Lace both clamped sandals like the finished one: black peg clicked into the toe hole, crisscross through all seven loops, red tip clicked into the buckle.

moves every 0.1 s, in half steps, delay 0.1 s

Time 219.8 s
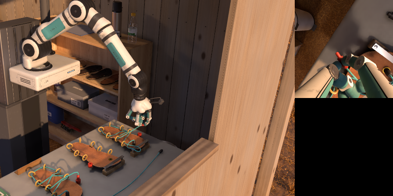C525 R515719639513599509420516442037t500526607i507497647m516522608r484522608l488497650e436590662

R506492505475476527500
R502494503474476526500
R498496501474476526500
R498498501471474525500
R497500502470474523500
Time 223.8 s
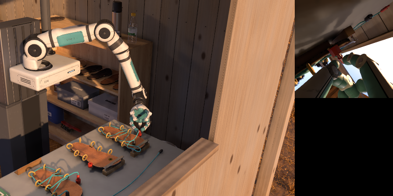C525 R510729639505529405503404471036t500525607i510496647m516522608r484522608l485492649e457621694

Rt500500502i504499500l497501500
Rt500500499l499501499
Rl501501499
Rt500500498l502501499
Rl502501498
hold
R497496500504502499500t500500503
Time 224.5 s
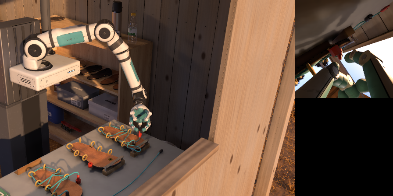C525 R510729639505529405503404471037t500525606i515495647m516522608r484522608l484495647e457621694

R498486504522504499500
R499476508540508498500
R500474507548518496500
R503478500548526496500
R505482497545530495500
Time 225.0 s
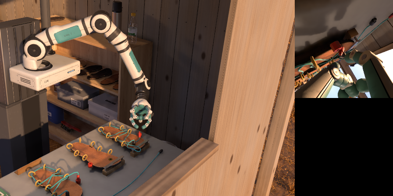C525 R510725641495558419496419442037t500525609i515495647m516522608r484522608l484495647e452607689

R505484494543532495500
R503486493541534493500
R504486492542534490500
R501486492540534487500
R500488490538534485500
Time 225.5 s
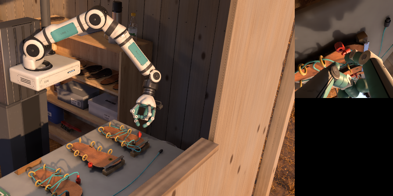C525 R511723640481585450469447421037t500525609i515495647m516522608r484521608l484495647e448600679

R498490490537534484500
R495492486537536479500
R491494484534536476500
R487498485533534474500
R486500483532534473500
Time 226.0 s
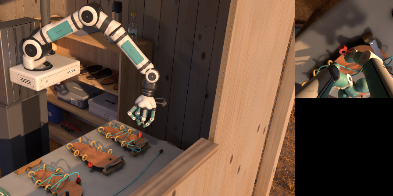C525 R510722638489598486437482425037t500525609i515495647m516522608r484521608l484495647e442594668

R485502482529532475500
R488502486518520485500
hold
hold
hold
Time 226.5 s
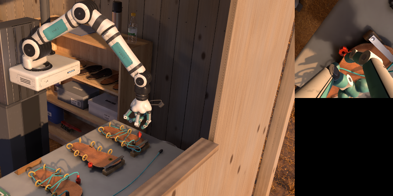C525 R509723635500600500425500434037t500525609i515495647m516522608r484521608l484495647e438592662

hold
hold
hold
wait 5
R497502492504474495500t500500499
R498506487510448490500t500500501
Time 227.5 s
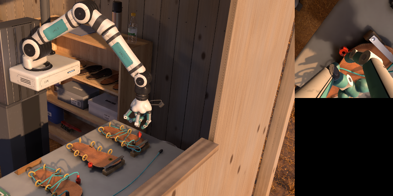C525 R509723635500600500425500434037t500525609i515495647m516522608r484521608l484495647e438592662

R497508482512438489500t500500501
R497508482513438491500t500500499
R499508484513436494500t500499499
R501510484514434495500
R501512484513434498500t500500499
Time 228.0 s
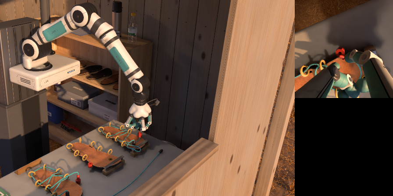C525 R509725632504599512469513406037t500525608i515495647m516522608r484521608l484495647e437595657

R501512484512440499500
R499506491506462498500
R498500497503486498500t500500501
Rt500500502
hold
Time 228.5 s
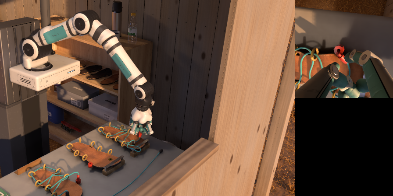C525 R510727630499598521510521403037t500525607i515495647m516522608r484521608l484495647e440601652

R496502498
R496512498500504503500t500500499
R495522496500508503500t500499499
R496520498
R496512498t500500499
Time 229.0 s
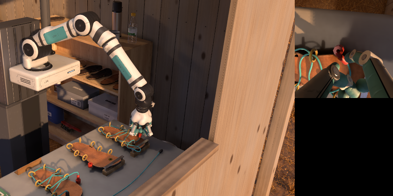C525 R509730629498598521507521402037t500525607i515495647m516522608r484521608l484495647e441603652

R497504500
Rt500500501
hold
R497498500t500500502
Rt500500502i497501500l504501500
hold
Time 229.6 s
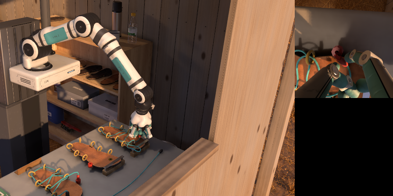C525 R509732629498598521506521402037t500525608i515495647m516522608r484522608l484495647e441604651

Rt500500498i497501500
Rt500499499i497501500l504501500
Rt500499499i497501500
Rt500500499i497501500l504501500
Ri497501500
